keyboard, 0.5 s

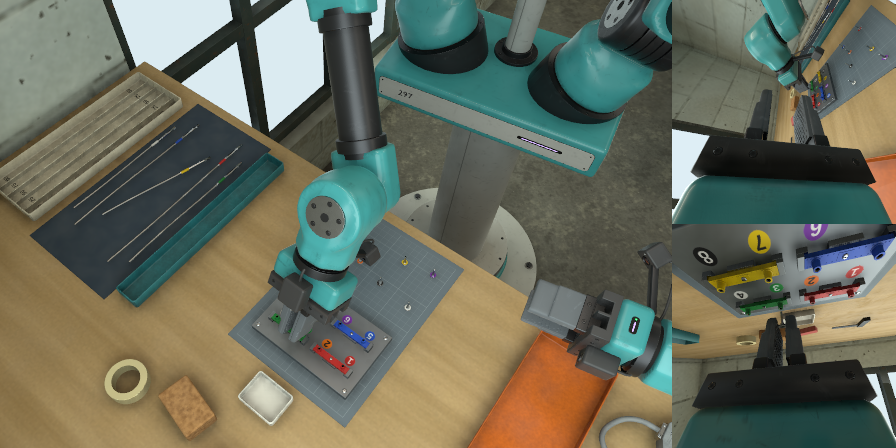R -55 710 317, -32 86 -39, 78 0 -63, 8. L 227 593 289, -89 1 45, 10 98 18, 30. Camera 1630, 0 83 56, 100 0 0

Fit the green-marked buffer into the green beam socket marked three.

R> f7 x8
